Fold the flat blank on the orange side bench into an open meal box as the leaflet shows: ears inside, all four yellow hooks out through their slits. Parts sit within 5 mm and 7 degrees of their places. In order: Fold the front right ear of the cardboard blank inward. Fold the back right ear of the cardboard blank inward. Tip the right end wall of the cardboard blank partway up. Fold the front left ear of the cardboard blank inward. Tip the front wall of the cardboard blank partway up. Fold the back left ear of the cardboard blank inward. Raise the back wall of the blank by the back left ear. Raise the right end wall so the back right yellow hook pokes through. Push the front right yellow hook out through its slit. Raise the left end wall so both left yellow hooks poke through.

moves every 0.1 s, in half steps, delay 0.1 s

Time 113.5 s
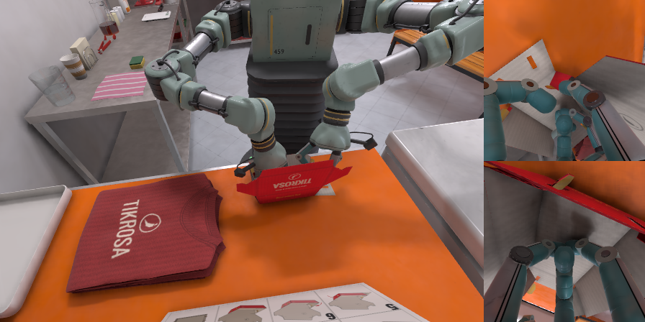C547 R514637349526595485508513599005t500495642i506505646m517490608e442574398 L540624344482589458518461410010t500500647i517491608m483490608e616547377

Ri510500505 L507470515502500500500
Ri512500505 L508464527504494502500
Ri514501505 L502466542506486505500
Ri515501505 L492472568507478507500t500501500
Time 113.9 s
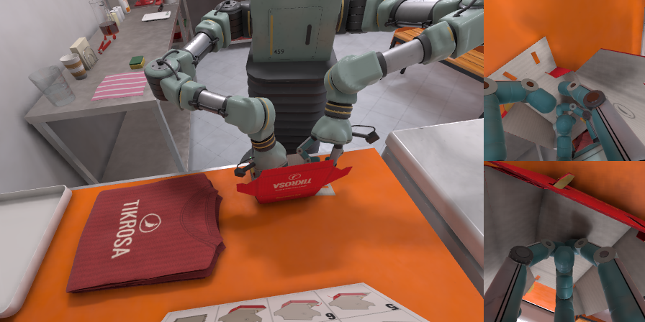C547 R514637349526595485508513599006t500495642i507504646m517490608e442574398 L541620346482589459519462409010t500499646i517491608m483490608e617544378

Ri516502505 L480478589509472507500
Ri517503505 L470490604511470509500e459490492
Ri517503505 L464502607511468509500e445498487
Ri517503505 L460518605511468509500e431510484
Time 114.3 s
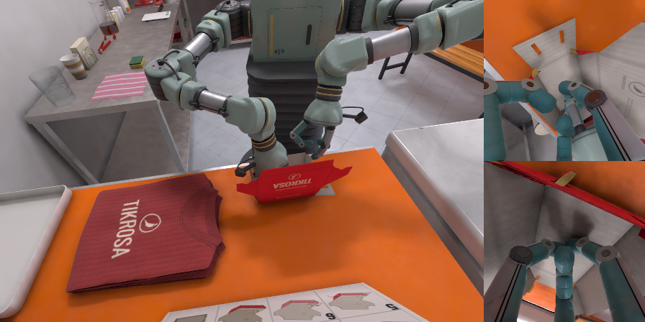C547 R515637349526595485507513599006t500495642i509505646m517490608e442574398 L537617363484591461537469412010t500500646i517491608m483490608e612541377

Ri517503506 L459532601511466509500
Ri514502506 L462548585511464509500
Ri512501505 L468556565513462509500
Ri510500505 L479560534513460509500
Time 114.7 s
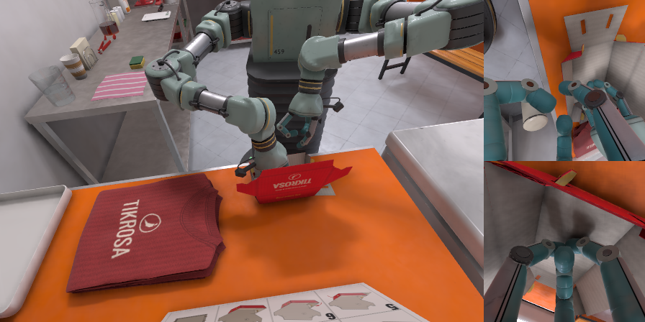C547 R515637349526595485507513599006t500495642i508505646m517490608e442574398 L531624378487592464556477420010t500500646i517491608m483490608e600547374

Ri510500505 L489554509511462509500
Ri509499505 L497540488509468507500
Ri509500505 L502524480508476505500
Ri510500505 L502510482
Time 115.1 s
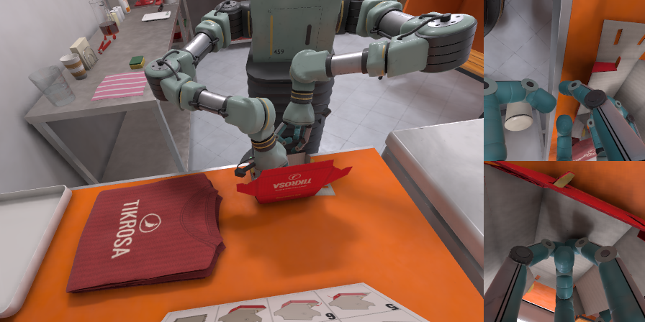C547 R514637349526595485507513599006t500495642i507504646m517490608e442574398 L529632378490594467571484431010t500500646i517491608m483490608e597556372

Ri511501505 L503502490502492502500
Ri512502505
Ri514503505
Ri515503506
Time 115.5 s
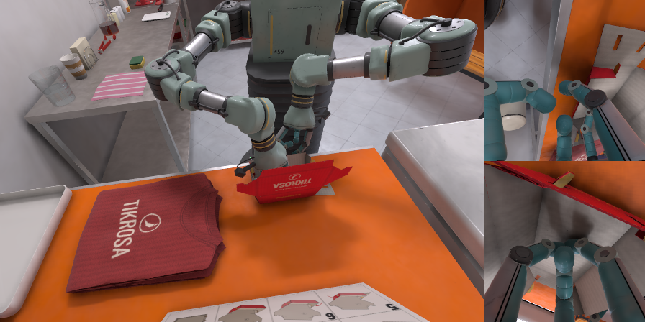C547 R514637349526595485507513599006t500495642i508504646m517490608e442574398 L530633376490594468574485434010t500500646i517491608m483490608e598557372

Ri516504506
Ri517504506
Ri517505506
Ri517505506 L498498500
Ri517505506
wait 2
Ri516504506
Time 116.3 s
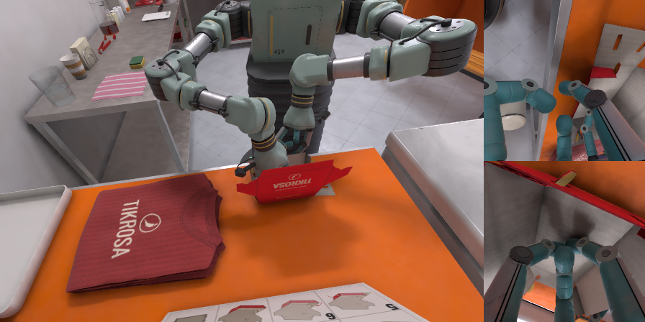C547 R515637349526595485507513599006t500495642i508505646m517490608e442574398 L529633376490594468574485434010t500500646i517491608m483490608e598557372

Ri515504506
Ri515503506
R498516502i514503506 L500494496
R497518506 L501488484
R497520506 L502484478
L502484476
R500518504 L502486480
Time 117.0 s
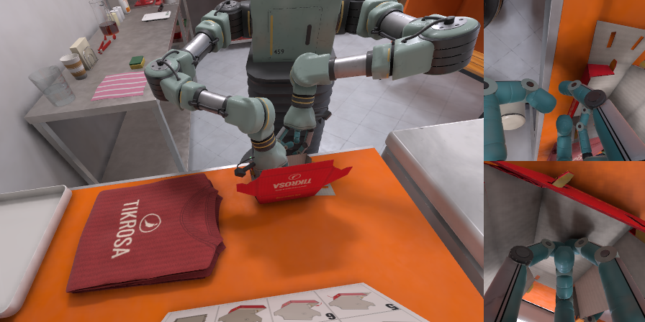C547 R514637349526595485507514599006t500495642i507504646m517490608e441574398 L529631374490594468574485434010t500500646i517491608m483490608e599555372

Ri516505506 L503486484
Ri517506507 L503488486
Ri518506507 L503488488
Ri518507507 L501492490
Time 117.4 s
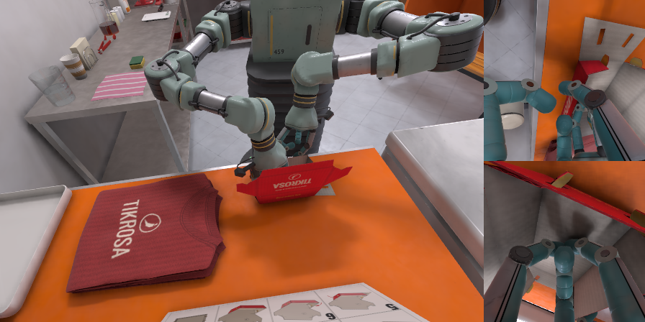C547 R514637350526595485507514599006t500495642i507504645m517490608e441574398 L530629371490594468573485434009t500500646i517491608m483490608e600555373

hold
Ri518508507
Lt500500501
Ri518508507
hold
Ri517508507 L502498502
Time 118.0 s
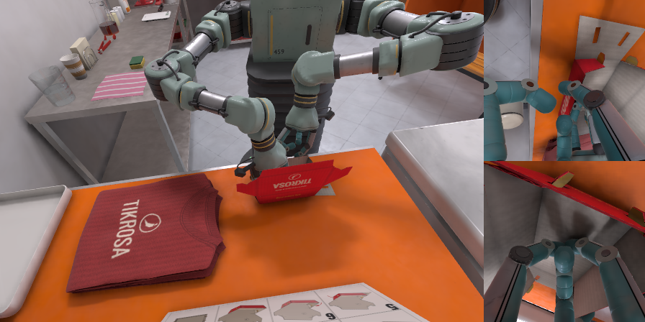C547 R514637349526595485507514599006t500495642i508504645m517490608e441574398 L530628370490594468574485434010t500500647i517491608m483490608e601554373

R500518504 L501494506e496490502
Ri516508507 L501488510
R500520504i515507506 L501474512
L505464513
Ri514506506 L518464506502502500500
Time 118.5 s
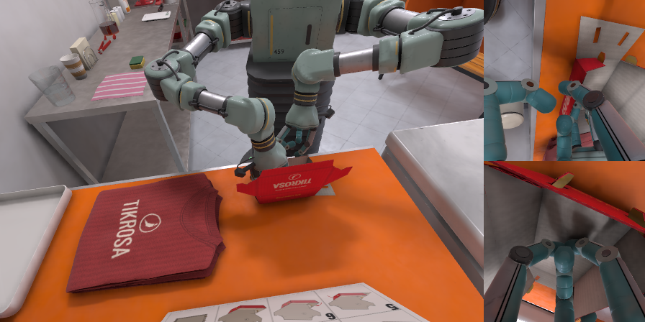C547 R514637349526595485507514599006t500495642i507504644m517490608e441574398 L530626372490594468573485434010t500500647i517491608m483490608e601551373

Ri512505506 L532472499504502502500
Ri511504506 L553480489508502503500
Ri510503506 L568486480512502505500
Ri508502505 L569504470516502505500
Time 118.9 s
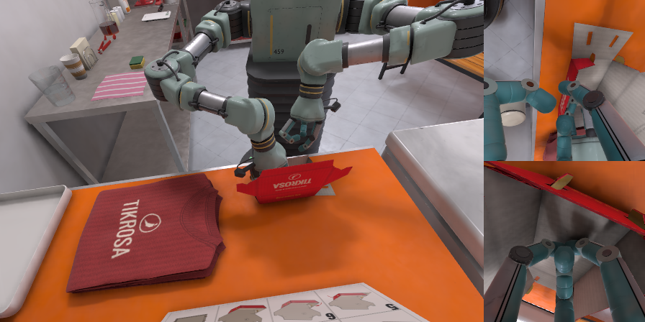C547 R514637349526595485507514599005t500495642i507504644m517490608e441574398 L534622372489595469573487433010t500500647i517491608m483490608e607549374

Ri508501505 L557522465518502506500
Ri507501505 L533534467516502505500
Ri506500505 L514534475
L501522484506502503500
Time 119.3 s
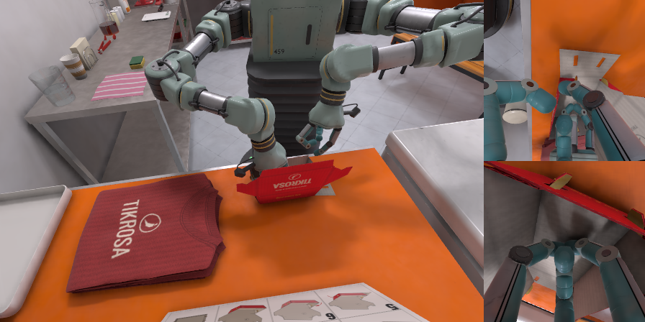C547 R514637350526595485508514599005t500494642i506504644m517490608e441574398 L544625366485597479572496431010t500500647i517491608m483490608e622555377

Rt500502499
Ri508501505
Ri510502506
Ri511503506
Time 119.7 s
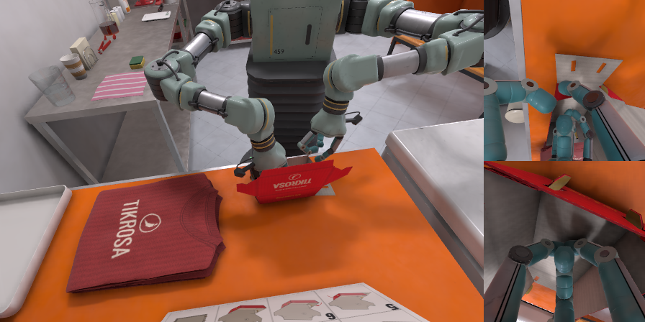C547 R514637350526595485508514599005t500494642i506503645m517490608e441574398 L544627365484597481572498430010t500500647i517491608m483490608e622556377

Ri512504506
Ri513505506 L500498500500496500500
R502516504i514505507 L500498500502488502500
Ri515505507 L500498500504478504500
R502516504 L502500500505468509500
Ri515506507 L502500500507462509500
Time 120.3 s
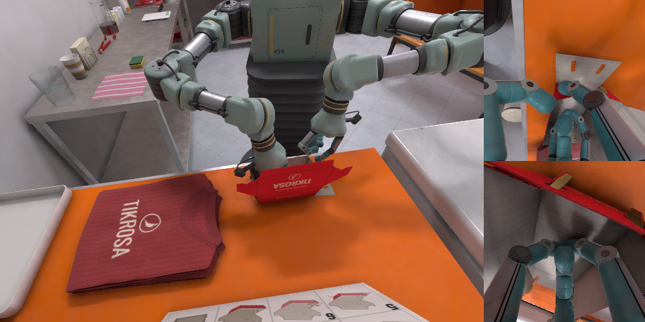C547 R514637350526595485507514599005t500494642i507504645m517490608e441574398 L544627365485597481575499434010t500500647i517491608m483490608e622557377

Ri516507507 L502500500507460511500e508516501
L500498498509460511500
L500498498509460511500
Ri515507507 L500498500509460511500
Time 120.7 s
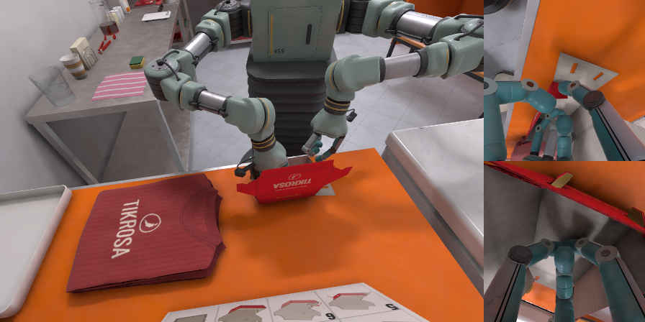C547 R514637349526595485507514599006t500494642i507504645m517490608e441574398 L544627365483597481588506453010t500500647i517491608m483490608e623559377

L500498500507460509500
Ri514508507 L500498500507464509500
L500498498505470507500
L498504498504480504500
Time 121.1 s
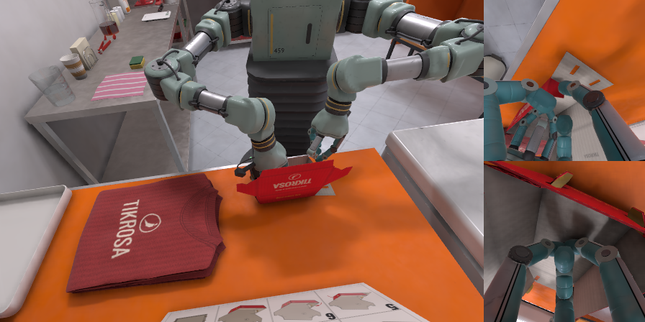C547 R514637349526595485507514599006t500494642i507504645m517490608e441574398 L544627364482597482596514476010t500500647i517491608m483490608e625562377

L494516499
Ri513508506 L490526499502496502500
L490526499
L492518497
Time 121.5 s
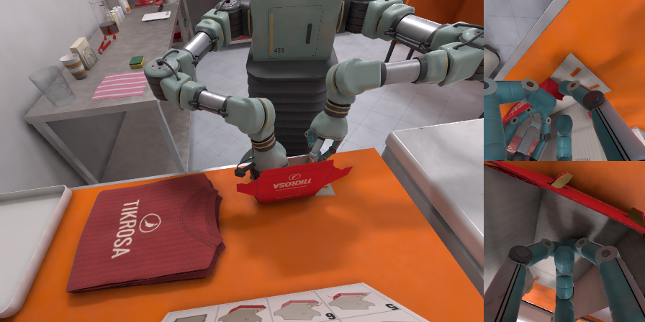C547 R514637349526595485508514599006t500494642i507504645m517490608e441574398 L543630364481597482597516483010t500500647i517491608m483490608e624566377

Ri512507506 L494508495
Ri511505506 L499500494
Ri510505506 L501496492e498494498
Ri509504506 L503496492e500494500
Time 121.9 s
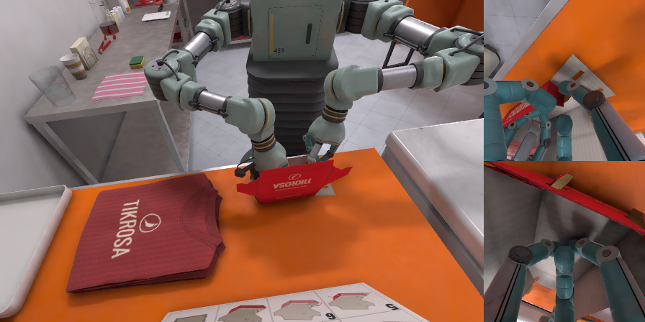C547 R514637349526595485508514599006t500495642i507504644m517490608e441574398 L542632363481597483597516483010t500500647i517491608m483490608e623566377

Ri508503505 Le500496500
Ri507503505
hold
L504498504
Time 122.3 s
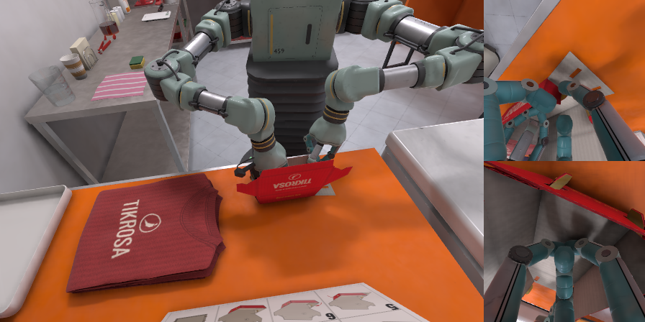C547 R514637350526595485508514599005t500494642i506504644m517490608e441574398 L543632362481597482597516483010t500500647i517491608m483490608e623565377

Ri507502505 L507500507
L511500507498504498500
L516496503496510498500
Ri507503505 L517488494494520495500
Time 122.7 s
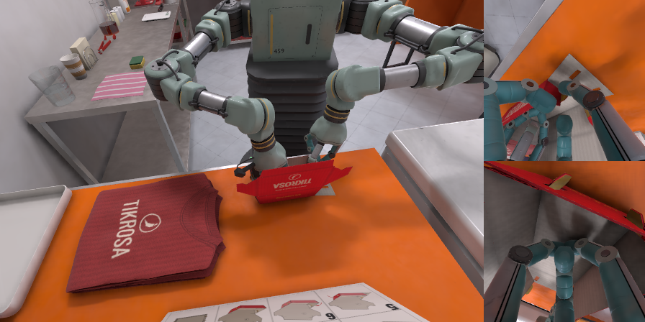C547 R514637350526595485508514599005t500494642i506503644m517490608e441574398 L543632363481597482597516483010t500500647i517491608m483490608e624566377

L518478478490530495500
Ri508504505 L513468463489536493500
L509464449489540491500
Ri509504506 L502460440489540491500
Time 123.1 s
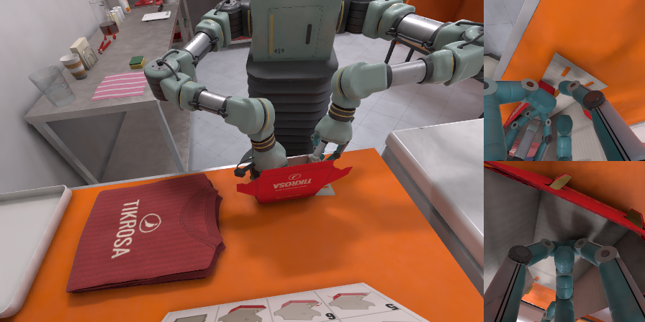C547 R514637350526595485508514599005t500494642i506504644m517490608e441574398 L546628359481596480593511466010t500500647i517491608m483490608e626561378

L498464438489542491500
Ri510505506 L493468441489540491500
Ri511505506 L491478449489540491500
Ri512506506 L492486461489536491500
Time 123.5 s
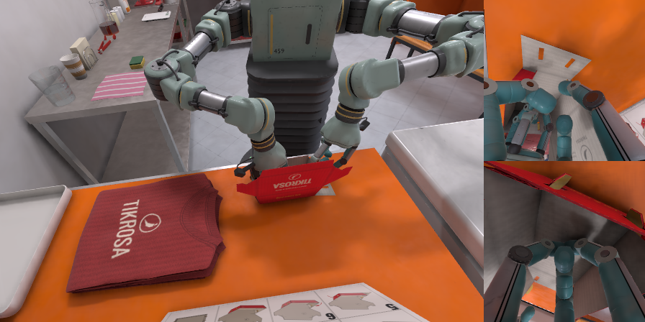C547 R514637350526595485508514599005t500494642i506504645m517490608e441574398 L546623350482596479584505447010t500500647i517491608m483490608e625557378

L494496477491528493500
Ri513506506 L495502489494520495500
hold
hold
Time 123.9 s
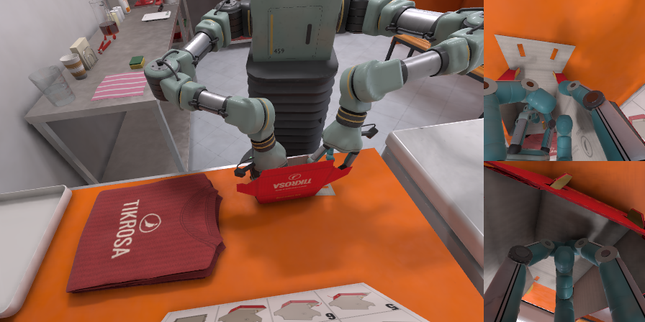C547 R514637349526595485508514599006t500494642i507504644m517490608e441574398 L545622345482596477573498432010t500500647i517491608m483490608e622555377

Ri512506506
Ri511505506
hold
L502498500500500498500
Ri510504506 L508498503503500492500
L515498507507498485500
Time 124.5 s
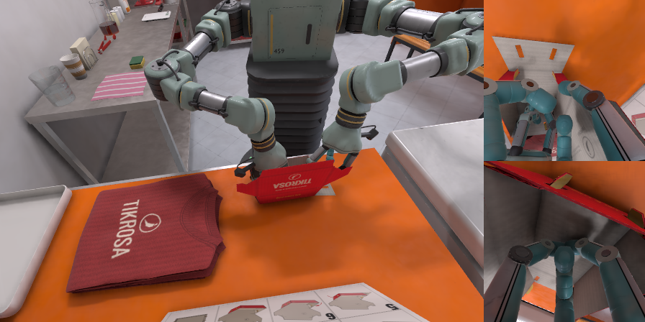C547 R514637349526595485508514599006t500494642i507504644m517490608e441574398 L545622345483596478572497431010t500500647i517491608m483490608e622555377

R502518504i509504506 L524506520514498475500
L529518531519498468500
L528532543522498462500e443476489
L526542547522498460500e431486486
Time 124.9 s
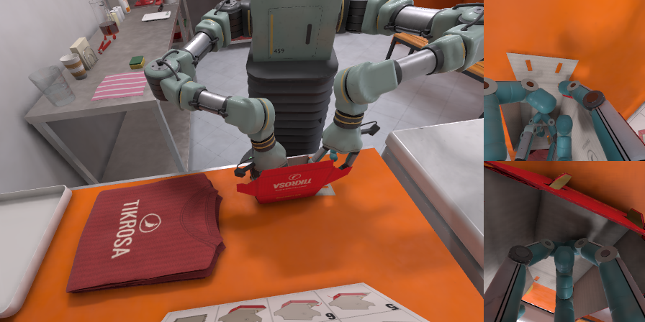C547 R514637350526595485508514599005t500494642i506504644m517490608e441574398 L550625349499599487572492431010t500500647i517491608m483490608e617551376

Ri510505506 L518546546522496458500
L510546539522496460500
Ri511505506 L504538526519498468500
L501528516514498475500
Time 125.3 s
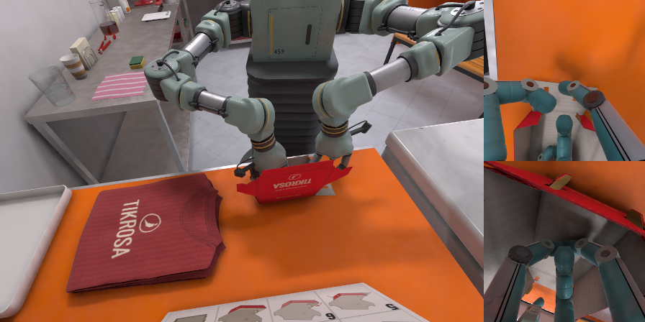C547 R514637349526595485508514599005t500494642i506504644m517490608e441574398 L553633356521598499571484431010t500500647i517491608m483490608e604551374

hold
Ri512505506 L500504502503500492500
hold
Ri513505506
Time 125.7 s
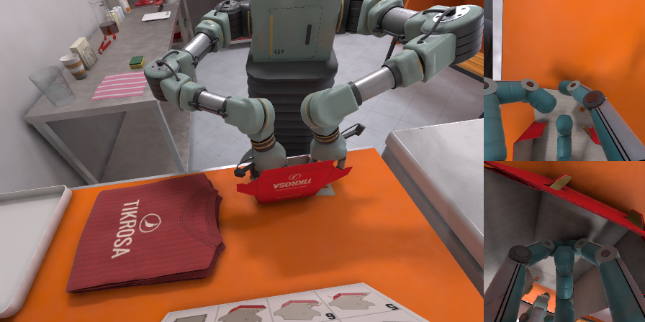C547 R514637349526595485508514599005t500494642i506504644m517490608e441574398 L553634357528596503570482431010t500500647i517491608m483490608e600551373

Ri512504506
hold
R502516504i511504506 L500504500
Ri510503506 L500510502
L500516502
Ri509503506 L500514502
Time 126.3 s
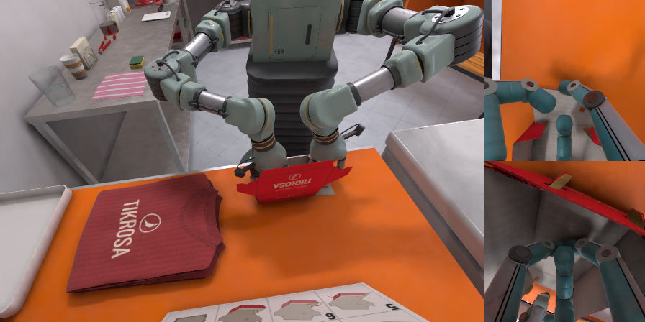C547 R514637350526595485508514599005t500494642i506504644m517490608e441574398 L553635357528596503570482431010t500500647i517491608m483490608e599552373

L496510500
L492504499
L488504499
Ri510504506 L488502499t500500499
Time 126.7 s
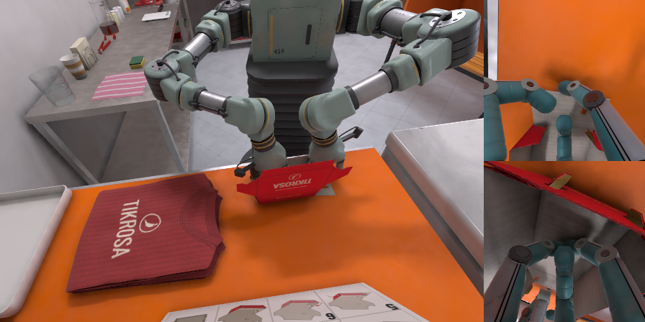C547 R514637350526595485508514599005t500494642i506503644m517490608e441574398 L552637357528596502570482431010t500500647i517491608m483490608e598553373

L488502499
Ri511505506
L496496502500500502500t500501500
Ri512506506 L496492500500500504500
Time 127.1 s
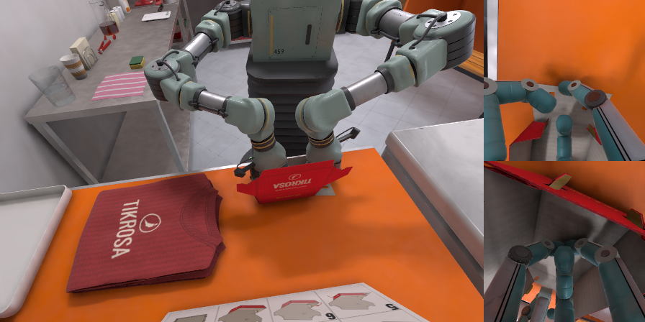C547 R514637350526595485508514599005t500494642i506503644m517490608e441574398 L550637357528596503570482431010t500500646i517491608m483490608e596553372

L498486500497500508500
L498482500495500512500t500498500
L498476500491502515500
L496474500490502517500
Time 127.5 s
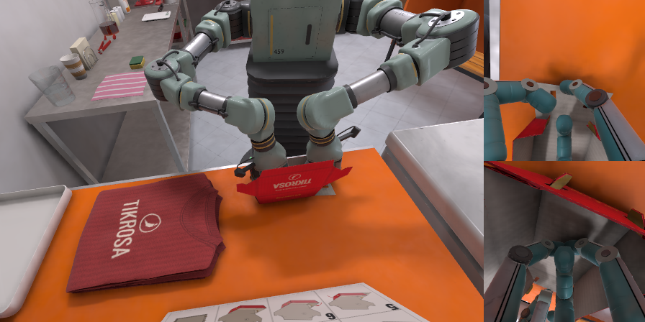C547 R514637349526595485508514599006t500494642i507504644m517490608e441574398 L550635357524597501570483431011t500502647i517491608m483490608e600553373

Ri511505506 L494470499488502519500t500497499
Ri510505506 L492470501488502519500t500497498
L488470501488502521500t500497498
Ri509505506 L486472501488502521500t500497498
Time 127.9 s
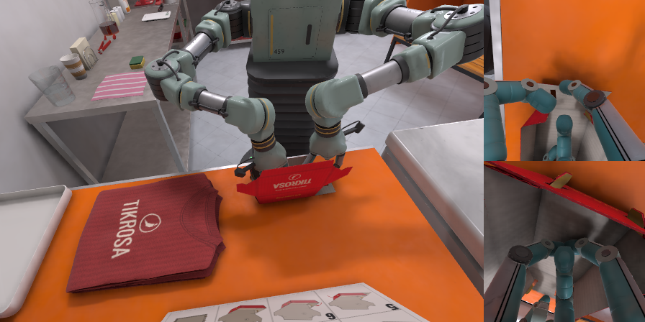C547 R514637349526595485508514599006t500494642i507504644m517490608e441574398 L549631357514599495571486431010t500501647i517491608m483490608e607551374

L484476501490500521500
Ri509505506 L484478501490502519500t500497498
L484484501490502517500t500497498
L484486501493502515500
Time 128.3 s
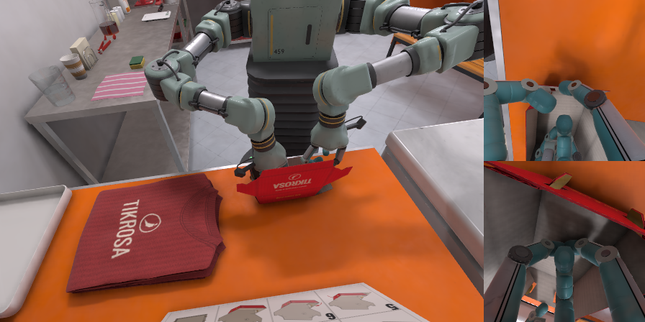C547 R514637349526595485508514599005t500494642i506504644m517490608e441574398 L546627357503599489572490431009t500500646i517491608m483490608e612551375

L486490503493500513500
L486490501495500512500
L488494501495500510500t500498500
L490494501495500510500t500499500
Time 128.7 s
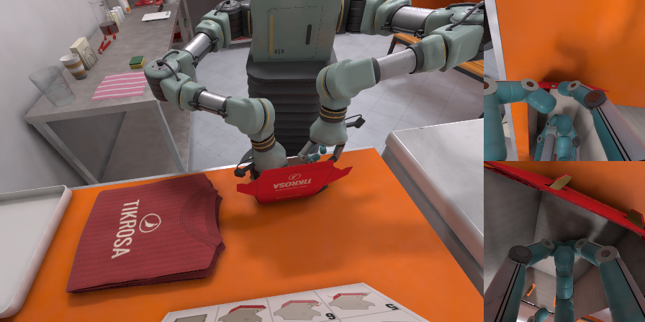C547 R514637349526595485508514599005t500494642i506504644m517490608e441574398 L544625357496599485572492431010t500499646i517491608m483490608e614552375

Ri510504506 L490496501495500510500t500499500
L488496499495502510500
Ri510505506 L486496499495502508500
L488496499495502508500
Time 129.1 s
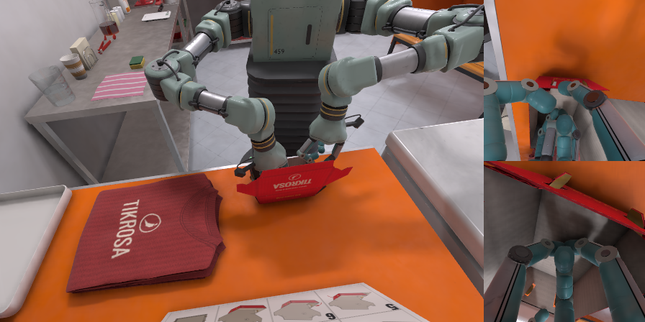C547 R514637350526595485508514599006t500494642i506503644m517490608e441574398 L542625357491598482573494431010t500499646i517491608m483490608e616553376

Lt500499500
hold
L498496500
L498490500
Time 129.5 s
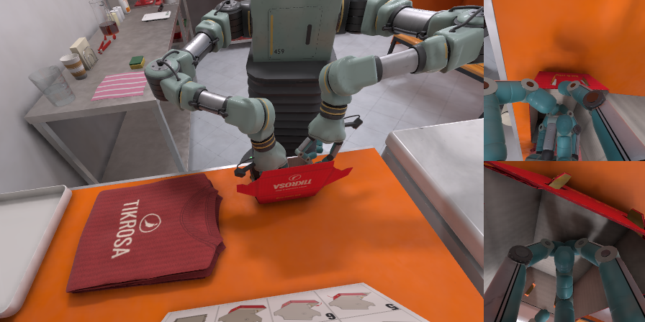C547 R514637349526595485508514599006t500494642i506504644m517490608e441574398 L541624357488597481572495431010t500499647i517491608m483490608e616553376

L502480500
Ri511506506 L506472501500500498500t500499499
L512466501
Ri511505506 L520468502t500501500
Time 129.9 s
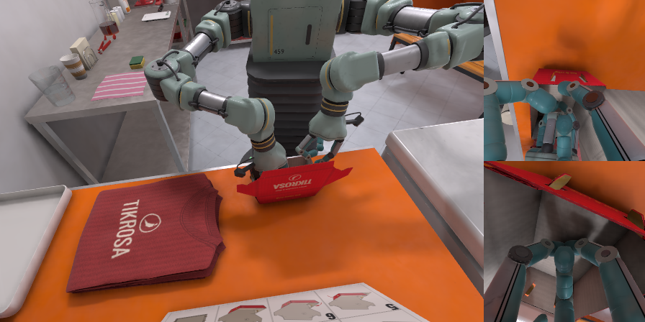C547 R514637349526595485508514599005t500494642i506504644m517490608e441574398 L542621357489597481572495431010t500499646i517491608m483490608e617551376

L520474502
L514482501
Ri512505506
hold
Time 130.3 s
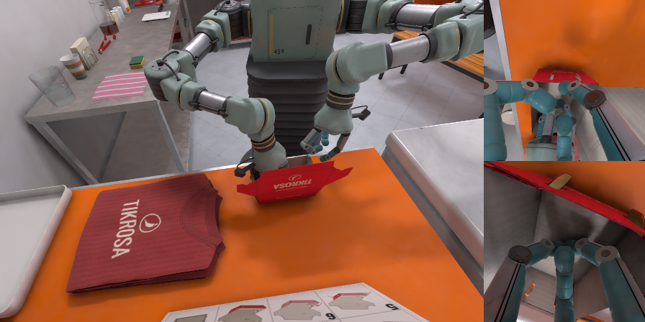C547 R514637349526595485508514599006t500494642i506504644m517490608e441574398 L544618357489598481572495431010t500500647i517491608m483490608e619549377

hold
R502510504i511505506 L504494504
R502504504i511504506 L507488509
R502500504 L511480515
R502496504i510504506 L514476519
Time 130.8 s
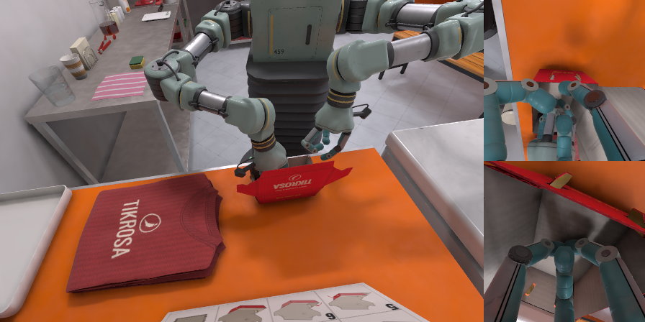C547 R514637349526595485507514599006t500494642i507504645m517490608e441574398 L545616358489598481572495431009t500500647i517491608m483490608e620548378

R500492504 L514472523
R499488506i510504505 L516470526
R497482506i509505505 L514470525
R498472504 L516470526
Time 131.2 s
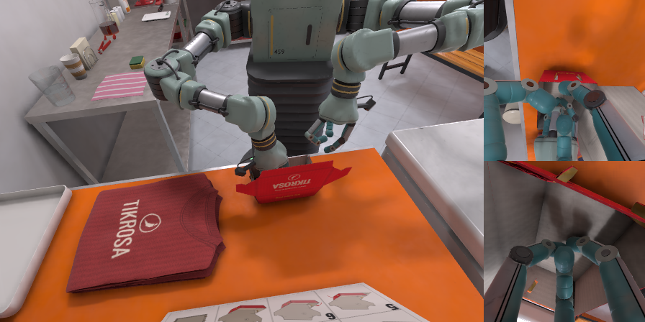C547 R514636350526596485507513599009t500496641i513506649m517490608e441573398 L548612361489598481572495431009t500500647i517491608m483490608e623545380

R498458504i501503501 L516470526
R497442506i495499497 L516470524
R491422511500502502500i493497496 L516470524
R483404514500502504500i495497497 L516470524
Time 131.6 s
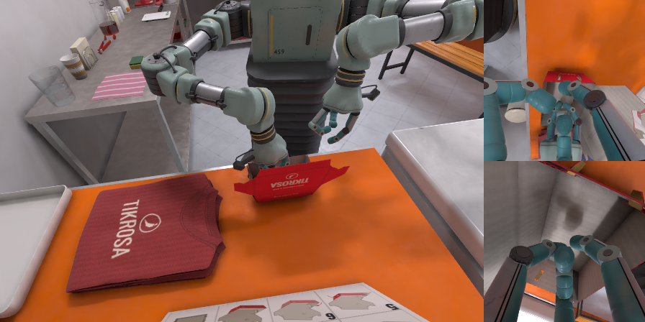C547 R514629350526596485508513599009t500496641i513508649m517490608e441570398 L550608364489598481572495431009t500500647i517491608m483490608e626543381

R468396521499502506500i497498498 L516472526
R453400526499500506500 L514472523
R439412532 L512476519
R426424537500500504500 L509482515
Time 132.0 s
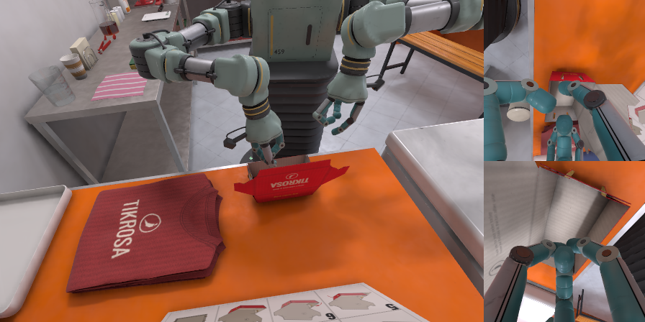C547 R508613353523596485508514599007t500496641i509506647m517490608e437559400 L552604368489597481572495431009t500500647i517491608m483490608e628540383

R416440542502500504500i499499500
R412454542501500506500 L501494506
R422470537
R439480528500500504500
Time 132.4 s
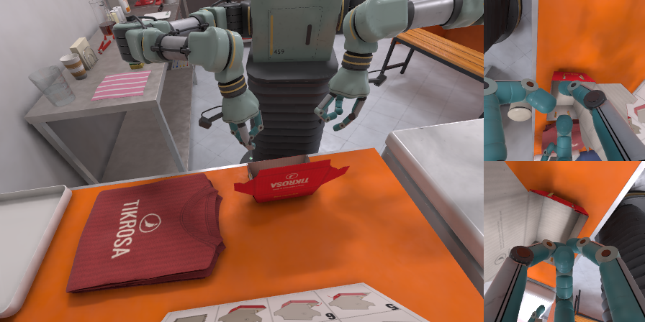C547 R495603359520597485508514599006t500496641i509506647m517490608e427552409 L553602369489598481572495431009t500500647i517491608m483490608e630539384

R464490519
hold
hold
hold
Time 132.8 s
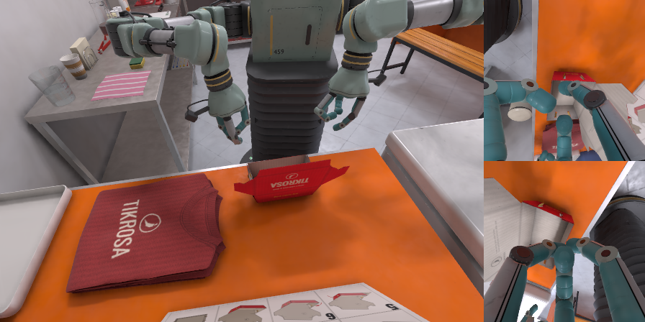C547 R488602362519597485508514599006t500496641i509506647m517490608e421551414 L553602369489598481572495431009t500500647i517491608m483490608e630539384

Li500500501
Lt500512504i503498511m497498511
Lt500538509i517490531m483490531
Lt500559505i540477537m460477537
Lt500563497i548472525m452473525
